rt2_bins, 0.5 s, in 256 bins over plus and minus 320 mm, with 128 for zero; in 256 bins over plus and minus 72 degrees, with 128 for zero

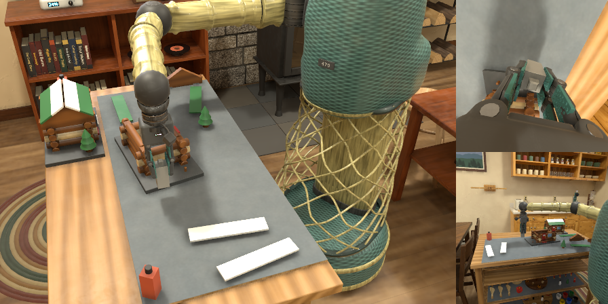R 863 -102 113, 0 0 -100, 84 -53 0, 31. Base. Camera 1498 679 851, -62 -53 -57, -65 76 -1

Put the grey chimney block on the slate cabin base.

0 105 89 157 128 128 135 206 128 128 128
